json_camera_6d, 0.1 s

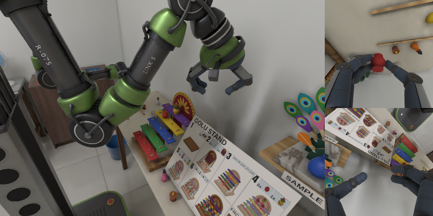R 139 -42 451, 12 64 76, -94 -16 29, 46, tips 0 -32 129, 12 31 130, -12 31 130. L -171 -76 1146, 34 76 55, -24 -50 83, 23, tips 0 20 145, 12 -22 147, -12 -18 146. Base. Camera 666, -1 -86 -51
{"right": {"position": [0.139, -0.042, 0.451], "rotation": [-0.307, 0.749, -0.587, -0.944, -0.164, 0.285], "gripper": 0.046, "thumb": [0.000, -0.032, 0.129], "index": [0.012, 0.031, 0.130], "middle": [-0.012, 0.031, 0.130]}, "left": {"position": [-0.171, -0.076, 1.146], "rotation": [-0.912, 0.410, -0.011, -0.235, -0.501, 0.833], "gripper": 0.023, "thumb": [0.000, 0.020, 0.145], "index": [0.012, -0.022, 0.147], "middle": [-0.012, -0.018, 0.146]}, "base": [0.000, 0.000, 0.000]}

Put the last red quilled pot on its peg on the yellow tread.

{"right": {"position": [0.139, -0.042, 0.451], "rotation": [-0.307, 0.749, -0.587, -0.944, -0.164, 0.285], "gripper": 0.047, "thumb": [0.000, -0.032, 0.130], "index": [0.012, 0.031, 0.130], "middle": [-0.012, 0.031, 0.130]}, "left": {"position": [-0.136, -0.074, 1.084], "rotation": [-0.912, 0.410, -0.010, -0.233, -0.496, 0.836], "gripper": 0.008, "thumb": [0.000, 0.011, 0.142], "index": [0.012, -0.012, 0.144], "middle": [-0.012, -0.012, 0.144]}, "base": [0.000, 0.000, 0.000]}
